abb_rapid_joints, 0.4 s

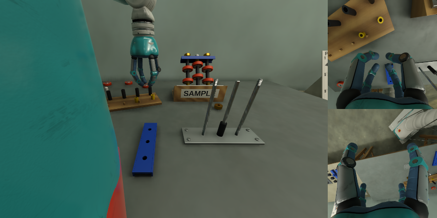R joints 123 57 -89 87 125 -98 -35, 447 -184 368, 0 0 -100, 0 100 0, 126, tips 0 -73 123, 72 0 123, 0 72 123, -72 0 123. L joints 115 113 -126 139 -88 71 47, 269 416 112, 0 -1 -100, 100 8 0, 25, tips 0 19 123, 19 0 123, 0 -19 123, -18 0 123. Torso joints 447. Base. Head 58 30. Camera 124 77 215, 46 74 -50, 85 -53 0
T_ROB_R: MoveAbsJ [122.8,57.0,-89.1,86.5,124.8,-98.0,-35.2], vmax, fine, tool0;
T_ROB_R: g_MoveTo 126.1;
T_ROB_R: Set_thumb [0.0,-72.6,123.2];
T_ROB_R: Set_index [72.4,0.0,123.3];
T_ROB_R: Set_middle [0.0,72.4,123.3];
T_ROB_R: Set_ring [-72.4,0.0,123.3];
T_ROB_L: MoveAbsJ [115.1,112.8,-126.4,138.5,-87.7,71.3,46.5], vmax, fine, tool0;
T_ROB_L: g_MoveTo 24.9;
T_ROB_L: Set_thumb [0.0,19.2,123.2];
T_ROB_L: Set_index [19.1,0.0,123.1];
T_ROB_L: Set_middle [0.0,-19.1,122.8];
T_ROB_L: Set_ring [-18.4,0.0,122.6];
Set_torso [447.1];
Set_base [0.0,0.0,0.0];
Set_head [58.1,29.9];

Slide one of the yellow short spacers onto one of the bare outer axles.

T_ROB_R: MoveAbsJ [122.8,57.0,-89.1,86.6,124.7,-97.9,-35.2], vmax, fine, tool0;
T_ROB_L: MoveAbsJ [104.1,123.2,-124.3,133.9,-91.9,69.0,29.7], vmax, fine, tool0;
T_ROB_L: g_MoveTo 25.0;
T_ROB_L: Set_thumb [0.0,20.0,122.6];
T_ROB_L: Set_index [18.6,0.0,123.1];
T_ROB_L: Set_middle [0.0,-18.9,122.8];
T_ROB_L: Set_ring [-18.6,0.0,122.6];
